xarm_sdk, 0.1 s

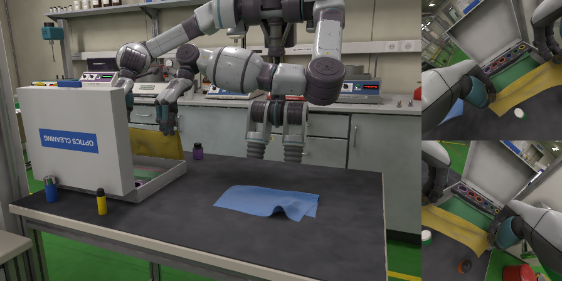R 576 -393 140, 1 0 -100, 100 -1 1, 0, tips 23 52 151, 30 71 153, 6 69 152. L 576 -199 140, 1 0 -100, -100 1 -1, 0, tips 22 -52 151, 29 -69 154, 6 -69 152. Base. Camera 1510 387 377, -88 -41 -25, -42 91 -3
right.set_servo_cartesian([575.9, -392.8, 140.4, 179.7, 0.1, 89.4])
right.set_gripper_position(0)
right.move_thumb(23.0, 51.7, 150.6)
right.move_index(30.3, 71.1, 153.1)
right.move_middle(5.7, 69.0, 152.1)
left.set_servo_cartesian([575.9, -199.2, 139.6, -179.5, -0.1, -90.7])
left.set_gripper_position(0)
left.move_thumb(21.9, -52.5, 151.2)
left.move_index(29.4, -69.3, 153.7)
left.move_middle(6.2, -68.6, 152.2)
base.move(0.0, 0.0, 0.0)

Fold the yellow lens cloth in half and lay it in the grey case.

right.set_servo_cartesian([584.9, -392.7, 138.4, 179.7, 0.1, 89.4])
right.move_thumb(23.7, 68.4, 143.6)
right.move_index(29.5, 58.0, 148.1)
right.move_middle(5.9, 66.1, 150.7)
left.set_servo_cartesian([585.0, -199.2, 137.6, -179.5, -0.1, -90.7])
left.move_thumb(24.5, -70.5, 143.8)
left.move_index(29.3, -55.9, 147.6)
left.move_middle(6.6, -65.4, 150.8)
